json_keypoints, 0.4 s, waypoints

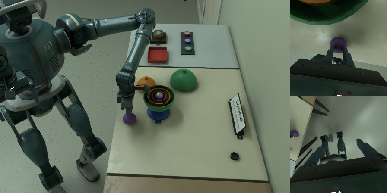R 314 -159 338, 0 0 -100, 0 -100 0, 110. L 364 250 52, 1 1 -100, 71 -70 0, 28. Base. Camera 1092 -273 1039, -54 46 -70, 66 75 -2
{"right": {"points": [314.3, -159.5, 457.9, 314.4, -94.3, 338.0, 314.4, -224.3, 337.8]}, "left": {"points": [363.0, 249.5, 172.3, 381.0, 233.5, 52.3, 346.9, 266.9, 52.3]}, "base": [0.0, 0.0, 0.000]}

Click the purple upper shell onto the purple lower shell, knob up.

{"right": {"points": [314.4, -159.5, 458.0, 314.4, -94.4, 338.1, 314.4, -224.4, 337.9]}, "left": {"points": [363.1, 250.0, 170.1, 371.0, 243.7, 50.1, 356.7, 257.7, 50.1]}}
